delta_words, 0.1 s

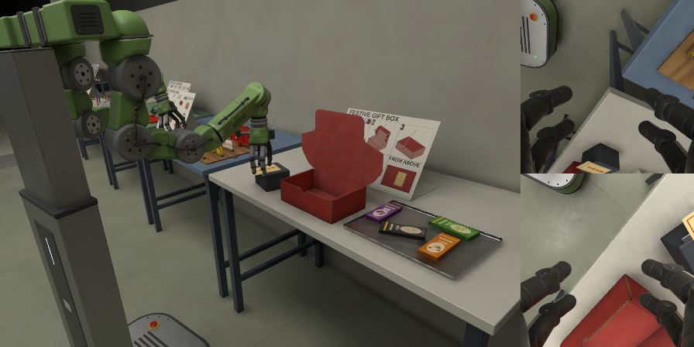R -23 446 1237, 0 100 0, 24 0 97, 66, tips 18 -41 147, 18 40 147, -18 40 147, -18 -40 147. L -418 399 1645, 28 95 -14, 43 0 90, 66, tips 18 41 146, 18 -41 147, -18 -41 147, -18 41 147. Base. Camera 598, -2 36 93, 100 7 0

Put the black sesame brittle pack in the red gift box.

R right 1 down 1 tipaway 0 open 1t500500500i500500500m500500500r500500500 L right 2 tipaway 0 open 1i500500500m500500500r500500500 B517458485
